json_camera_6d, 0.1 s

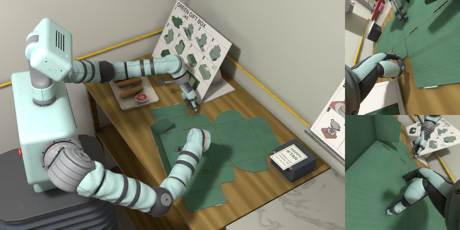R 90 141 1826, 3 70 71, 8 -71 70, 81, tips 12 -11 102, 18 89 104, 3 90 105. L 74 -42 2017, 7 60 80, -68 -55 48, 0, tips 27 -66 79, 23 -89 103, 4 -34 54. Base. Camera 1372, -2 -73 -69
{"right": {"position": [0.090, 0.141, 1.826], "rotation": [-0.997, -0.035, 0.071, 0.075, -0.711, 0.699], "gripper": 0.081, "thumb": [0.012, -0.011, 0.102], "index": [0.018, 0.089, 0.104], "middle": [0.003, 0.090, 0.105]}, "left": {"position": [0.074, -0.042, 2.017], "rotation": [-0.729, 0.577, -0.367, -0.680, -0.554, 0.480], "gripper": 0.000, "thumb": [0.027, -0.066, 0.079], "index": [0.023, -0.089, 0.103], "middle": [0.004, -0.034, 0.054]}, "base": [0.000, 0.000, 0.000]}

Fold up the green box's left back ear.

{"right": {"position": [0.090, 0.153, 1.836], "rotation": [-0.998, -0.036, 0.057, 0.066, -0.694, 0.717], "gripper": 0.073, "thumb": [0.010, -0.005, 0.103], "index": [0.018, 0.089, 0.104], "middle": [0.006, 0.082, 0.107]}, "left": {"position": [0.077, -0.034, 2.020], "rotation": [-0.736, 0.568, -0.369, -0.668, -0.520, 0.533], "gripper": 0.000, "thumb": [0.027, -0.066, 0.079], "index": [0.024, -0.091, 0.102], "middle": [0.004, -0.034, 0.054]}, "base": [0.000, 0.000, 0.000]}
